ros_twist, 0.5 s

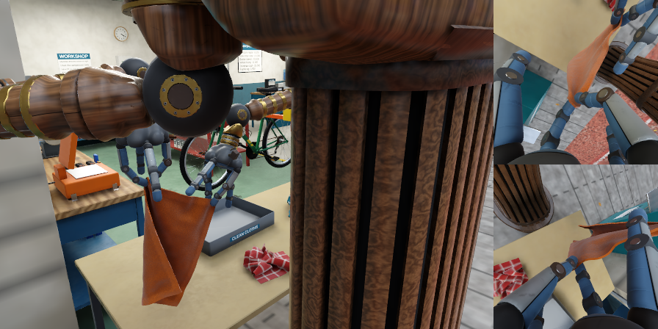R 479 -58 379, -9 49 -87, 95 32 8, 0, tips 0 -8 182, 128 0 172, 0 9 183, -116 0 177. L 491 139 487, 1 0 -100, -26 -96 0, 0, tips 0 10 175, 116 0 177, 2 -10 173, -116 0 177. Base. Camera -329 498 789, 72 -63 -29, -66 -75 -3

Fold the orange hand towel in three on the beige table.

right_twist: {linear: {x: -0.022, y: 0.004, z: 0.066}, angular: {x: -0.41, y: -0.12, z: 0.13}}
right_gripper: {position: 0.001}
right_thumb: {thumb_x: 0.000, thumb_y: 0.000, thumb_z: 0.000}
right_index: {index_x: 0.000, index_y: 0.000, index_z: 0.000}
right_middle: {middle_x: 0.000, middle_y: 0.000, middle_z: 0.000}
right_ring: {ring_x: 0.000, ring_y: 0.000, ring_z: 0.000}
left_twist: {linear: {x: -0.032, y: 0.040, z: -0.027}, angular: {x: 0.00, y: 0.00, z: 0.08}}
left_gripper: {position: 0.000}
left_thumb: {thumb_x: 0.000, thumb_y: 0.000, thumb_z: 0.000}
left_index: {index_x: 0.000, index_y: 0.000, index_z: 0.000}
left_middle: {middle_x: 0.000, middle_y: 0.000, middle_z: 0.000}
left_ring: {ring_x: 0.000, ring_y: 0.000, ring_z: 0.000}
cmd_vel: {linear: {x: 0.000, y: 0.000}, angular: {z: 0.000}}
